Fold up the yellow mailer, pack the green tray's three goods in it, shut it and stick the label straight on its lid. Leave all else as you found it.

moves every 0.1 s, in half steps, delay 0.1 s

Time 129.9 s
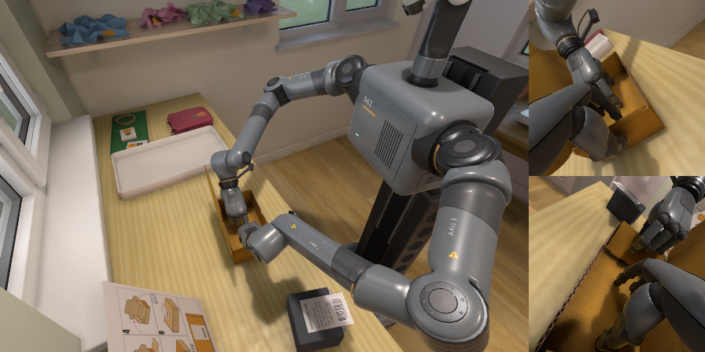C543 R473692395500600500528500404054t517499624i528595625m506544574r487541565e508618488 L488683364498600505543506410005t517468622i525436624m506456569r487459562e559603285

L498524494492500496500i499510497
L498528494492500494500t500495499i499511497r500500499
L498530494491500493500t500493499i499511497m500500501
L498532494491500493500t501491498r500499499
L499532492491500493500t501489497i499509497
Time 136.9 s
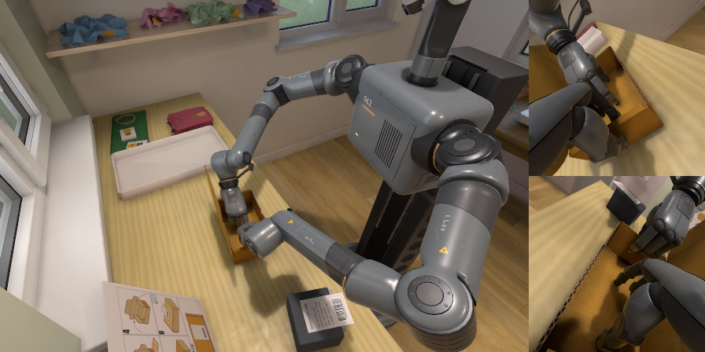C543 R473692395500600500528500404054t517499624i528596625m506544574r487541565e508618488 L488685364500600501543501410004t516470623i524446622m506452564r486457557e557603286

L499498492517500505500
L499500496510500503500
L497500497504500501500m500501501r500500501
Li499505498
R499528509 L495502498i499506498
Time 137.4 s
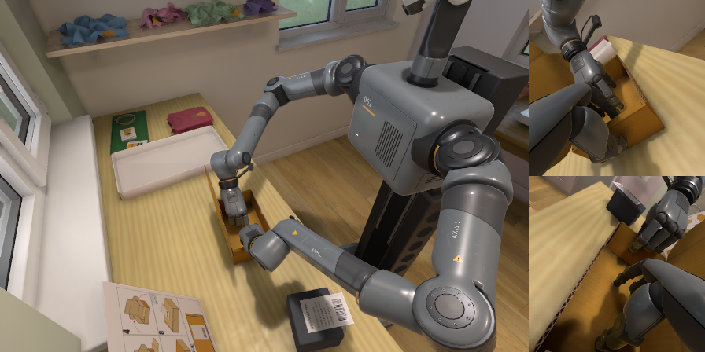C543 R473692395500600500528499404054t517498624i528594625m506544574r487541565e508618488 L488684364495599512543513411006t516470622i525441623m506453564r486457557e562604284

hold
Lt501500501i500497501m500502510r500503509
L497504497t501498501i500495501
L498504494t501497501i500495501
Lt500496500r500500502
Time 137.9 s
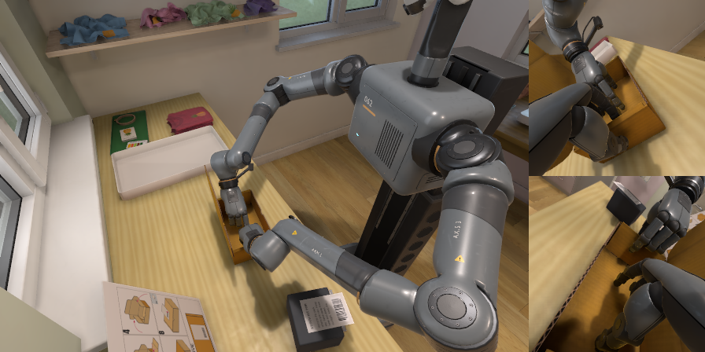C543 R473692395500600500528500404054t517499624i528595625m506544574r487541565e508618488 L488683363495599512543514411006t516469623i525437625m506457570r487460566e562603284

L496512499497500497500t500495500i500499500
L496512499496500495500t500496500
L496512499496500495500t500501500i500501500
L496514499496500495500t501491497i499512497m500500502r500500498
R500528506 L496514499494500496500t502481493i498522492m500500499r500500497
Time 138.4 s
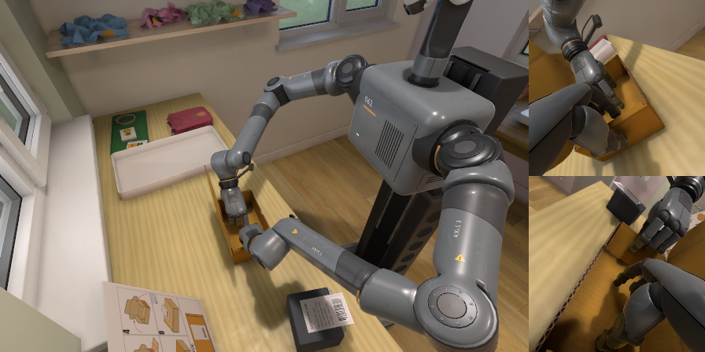C543 R473692395500600500528500404054t517499624i528595625m506544574r487541565e508618488 L488683363496599510543511410004t516466624i525434625m506457571r487460567e561603284

L496514499t504474489i498527488m500500497r500500497
Lt504474488i499520490m500500497r500500497
Lt504473488i498518492m500500497r500500497
Lm500500497r500500497
Lt504476489i499519491m500500497r500500497
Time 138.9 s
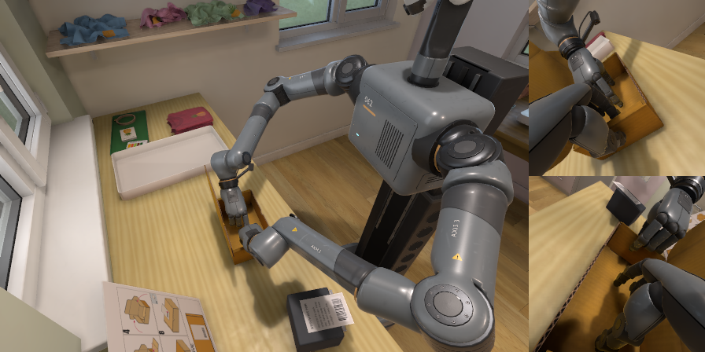C543 R473692395500600500528500404054t517499624i528595625m506544574r487541565e508618488 L488684363497600508543508410000t516462622i525442623m506455567r487460562e560603284

Lt504476489m500500497r500500497
hold
L494512502499502498500r500499498
L494514502495502498500
L494516502492500494500
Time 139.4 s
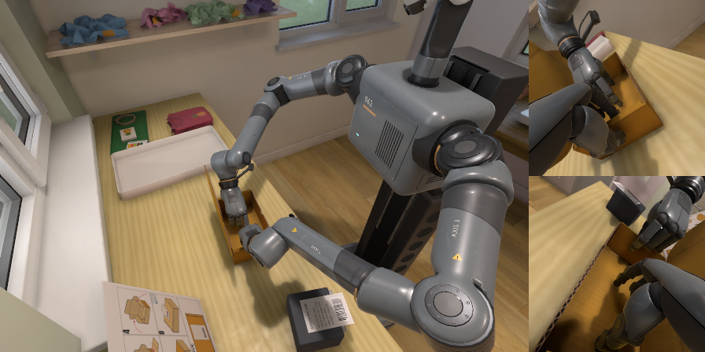C543 R473692395500600500528500404054t517498624i528595625m506544574r487541565e508618488 L488684363497600508543508410000t516461622i525442623m506456564r487460558e560603284

L494518502492500494500t504477490r500499499
L495522504492502494500
L495524504490502495500
L495526504492500494500i499520491r500499499
L494528502494500494500
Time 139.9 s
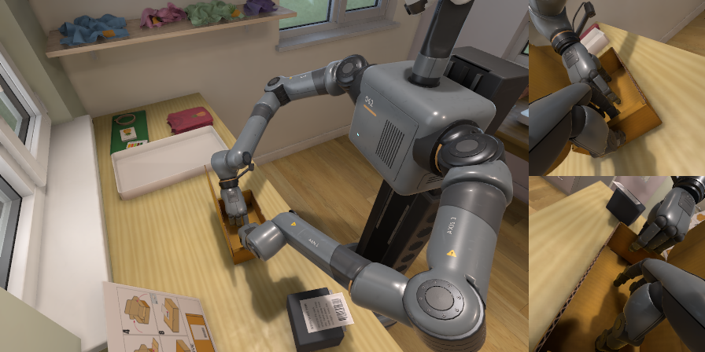C543 R473692395500600499528499404054t516498624i528595625m506544574r487541565e508618488 L488684363500600499543499410000t516461622i524443623m506456564r487458557e558602285

hold
L496528501
hold
hold
L495532504504502499500t504477491i499518492
L493538505507502502500t504479492i499516493
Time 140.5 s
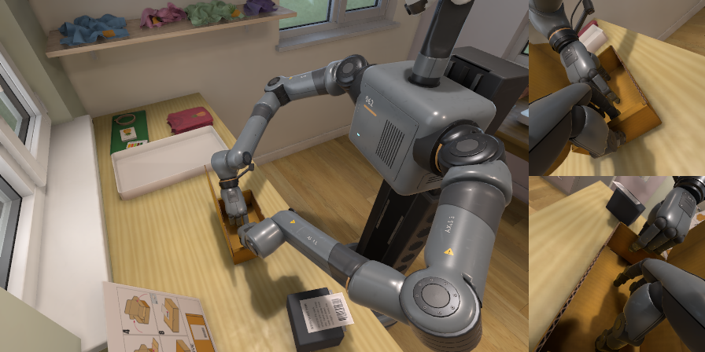C543 R473692395500600499528499404054t516498624i528595625m506544574r487541565e508618488 L488684363502600498544497410000t516462622i524443622m506456564r486457556e557602286

L494542506t503480492i499514494
L494544506t503480492i499512495
Li499510496
L497542503498500494500t503479493
L497540503i499508497
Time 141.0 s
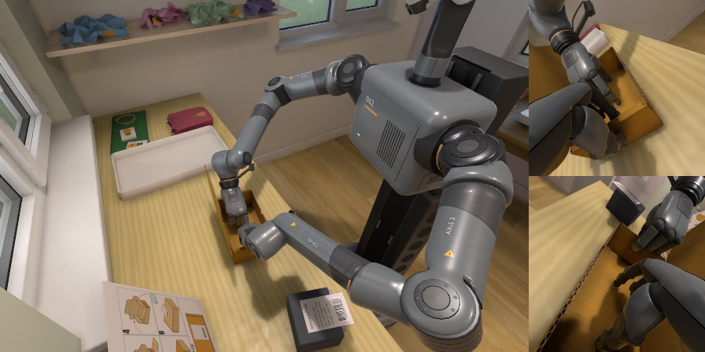C543 R473692395499600499527499404054t516498624i528594625m506544574r487541565e508618488 L488685364499600501543501410000t516466623i524447621m506455561r486457556e557604286

L497540503501502496500
L496538501
Lt504478493m500500503
hold
R498526507 L496534501501500496500t504479493i500507497
R497518503 L496526501493500492500
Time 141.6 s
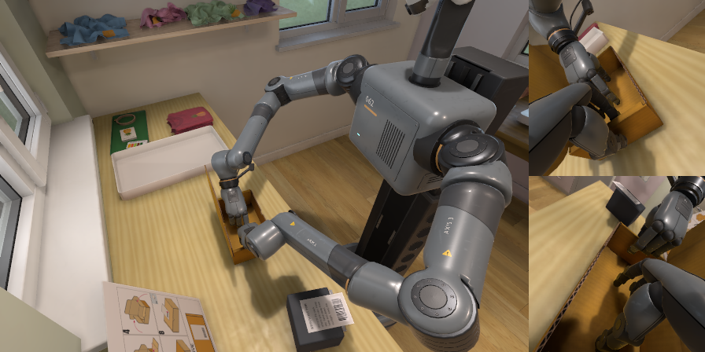C543 R473692395500600499527499404054t516498624i528594625m506544574r487541565e508618488 L488686364499600500543500410000t515467623i524448621m506455560r486457556e557604287

R496506499 L496518501488500489500
R496486499 L497516503
R497460499
R501428497t500499500i500501500m500500501r500500501e493462515 L502516499499500498500
R506412498500502500500e495454521
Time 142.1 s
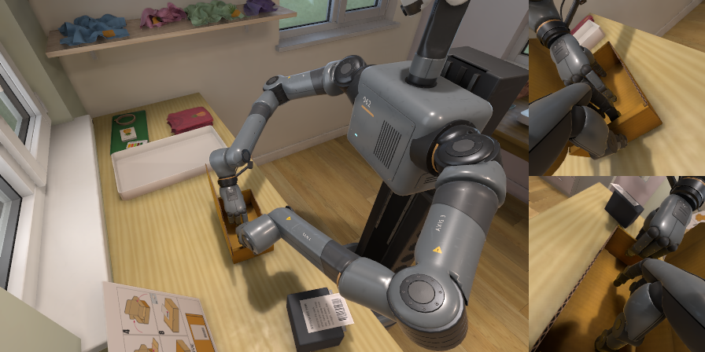C543 R473688395501600500528500404055t517498624i528595625m506544574r487541565e508616490 L487686364503600494543493410000t516466623i524447621m506455562r486457556e554603288

R503410508496514499500t500499500e509456537
R501420521491526499500e525456553
R500428536487540498500e541450566
R499434545482550498500
R498436549480554498500
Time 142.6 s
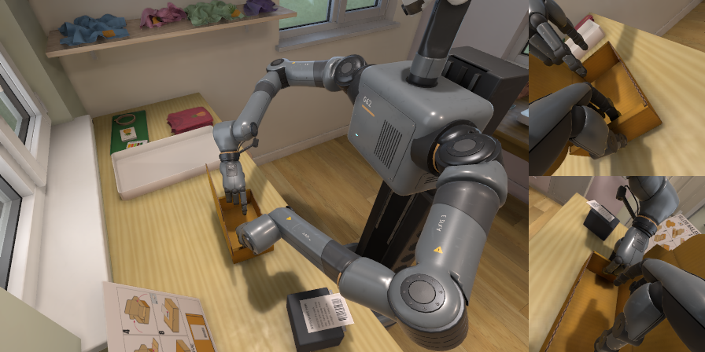C543 R474665399500600495510495401057t516497624i528596625m506543574r487541566e512604501 L487686364503600494543493410000t516466623i524446621m506455562r486457556e554603288

R497442546482550498500
R499464528489530500500
hold
R496504499499502498500
hold
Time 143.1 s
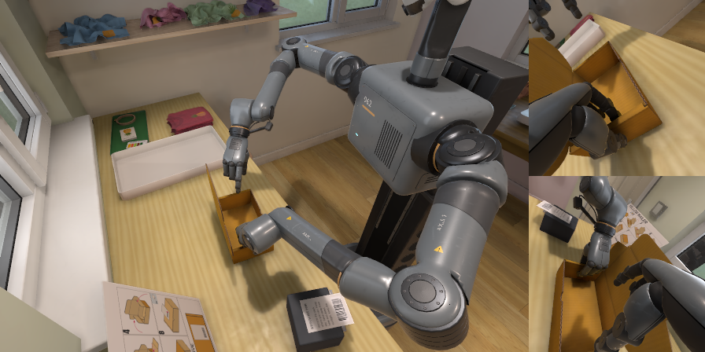C543 R475653407496599483477483404057t516497624i528596625m506543574r487541566e524591513 L487686364503600494543493410000t515466623i524446621m506455562r486457556e554603288

hold
R498502501t500499500i500501500m500500505r500499501
Rt500496500i500505500m500502520r500498513
Rt500493499i501506499m500523541r500511539
Rt501492498i501507498m500555543r497547552
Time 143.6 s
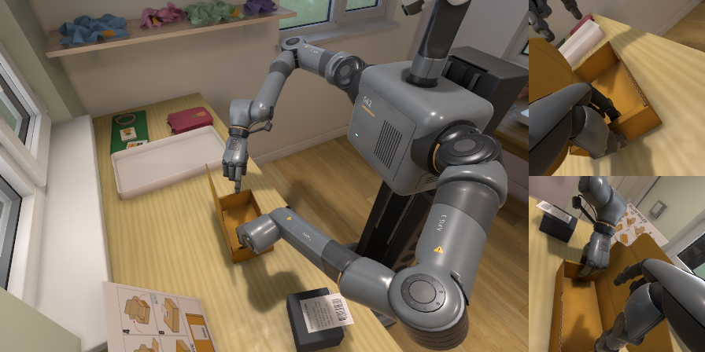C543 R474653407497599483476483404059t516495624i528598625m506543582r487539570e524592513 L487686364503600494543493410000t515466623i524446621m506455562r486457556e554603288

Ri501505499m500553528r495564539
Rm500536508r496547516
Rm500518500r498522500
Rm500510499r499511498
hold
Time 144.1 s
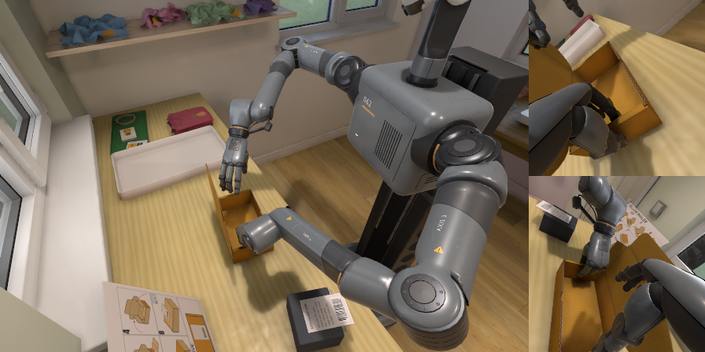C543 R474653407497599483476483404096t517487622i529606623m506599625r483597623e524592513 L487686364503600494543493410000t515466623i524446621m506455562r486457556e554603288

R497500499500502500500t500508502i499494502m500498500r500500499
R500488489499516503500t500514502i499488501m500491500r501491500
R503474478495530504500t500517501i499486501m500488500r501489500
R506464470491538505500t500512500i499490499m500488500r501488500
R508462468491540505500t499510500i499490500m500488500r501489500
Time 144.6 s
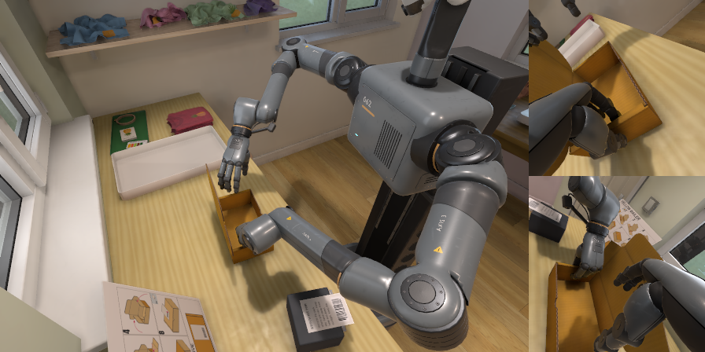C543 R475650405493598482466481408080t517500624i528594625m506598625r483597621e525592514 L487686364503600494543493410000t515466623i524446621m506455562r486457556e554603288

R504462469491540505500t499512500i499489500m500488500r501489500
R500462470491540505500t500515500i499488500m500488500r501488500
R498468475491534505500t500512500i499489500m500488500r501488500
R498474477493524505500t500509500i499489500m500488500r501488500e499594468
R496478482495522504500t500501500i499495500m500489500r500495500e515642446
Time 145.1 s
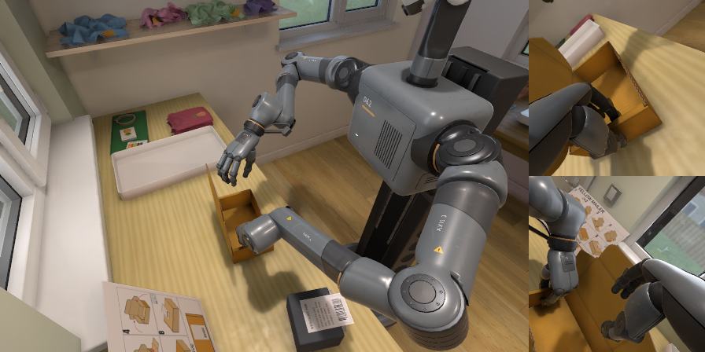C543 R476640397482596479438473427043t517519624i526577625m506580625r485579621e524605512 L487686364503600494543493410000t515466623i524446621m506455562r486457556e554603288

R493480487496524501500t500502500i500495500m500495500r500494500e518642430
R490472482497530503500t500500499m500500499e493592428
R486462473496536508500t501508498i499494499m500499499
R480456469497540510500t500502500i500499500m500498500
R475458471496538508500t500504500i500497499m500499500
